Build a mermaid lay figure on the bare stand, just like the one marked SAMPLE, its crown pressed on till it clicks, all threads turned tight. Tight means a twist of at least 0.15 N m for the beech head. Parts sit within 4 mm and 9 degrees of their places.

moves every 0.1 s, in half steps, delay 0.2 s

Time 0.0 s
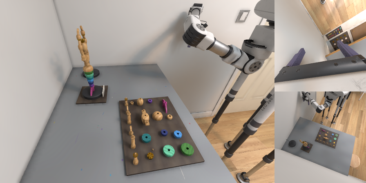C537 R599576507500600499484499401110e572539425

hold
R500496500
R500486500e500486500
R500472500e500470500
R500458500e500458500
R500450500e501454501
R500446500e501452501
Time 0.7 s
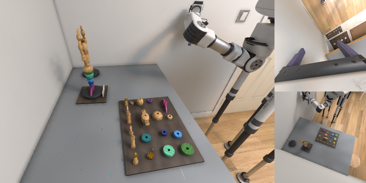C537 R599570507500600499484499401110e572533425

R500450500e501454501
R500458500e500458500
R500462500e500460500
R500462500e500460500
R500460500e500460500
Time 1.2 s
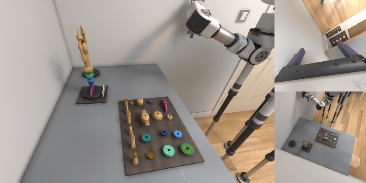C537 R599558507500600499484499401110e573521425

R500460500e500460500
R500460500e500460500
R500462500e500460500
R500460500e500460500
R500466500e499462499
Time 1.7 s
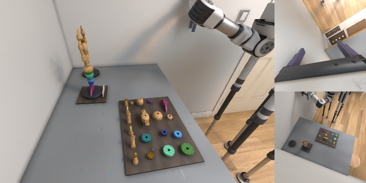C537 R599548507500600499484499401110e573513425

R500478500e497470500
hold
hold
hold
hold
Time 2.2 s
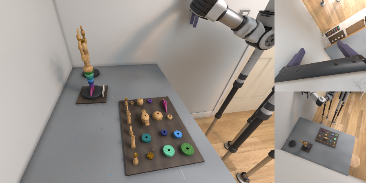C537 R599543507500600499484499401110e572505425

hold
R490510484501506499460
R478526468501514499460
R463542450501524499460
R455554438500532497460e496526421
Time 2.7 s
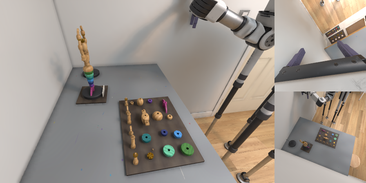C537 R597545504500600500479500402109e571508421

R445562434499540496460e500530417
R439564439497546494461e503530428
R432566455495554491500e501530452
R424568470492560491500e496534479
R424566479490562493500e494528497
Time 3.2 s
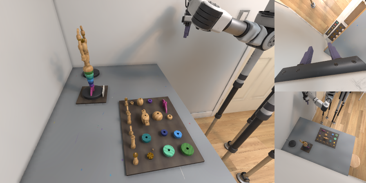C537 R584559490504600498449501414043e570515405

R428562480492556494500e499508499
R441548485493544496500
R459532489496530498500
R480516497497516500500
hold
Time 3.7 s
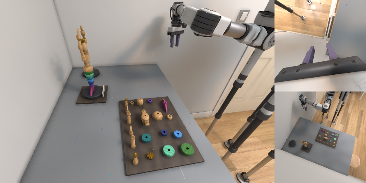C537 R566575484508599488414501449040e569522402

hold
R500498500
hold
hold
B502499503
B508496512
